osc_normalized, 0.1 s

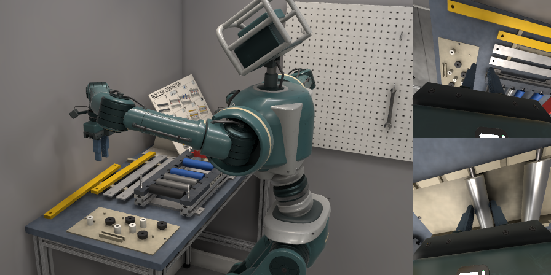R 335 -540 824, 0 0 -100, -1 -100 0, 38. L 538 127 986, 0 1 -100, -1 -100 -1, 26. Base. Camera -354 1345 1586, 37 -86 -34, -92 -40 1

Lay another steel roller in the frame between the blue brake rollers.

[0.000, 0.000, 0.000, 0.000, 0.000, 0.000, 1.00, 0.000, 0.000, 0.000, 0.000, 0.000, 0.000, 0.52, 0.000, 0.000, 0.000]
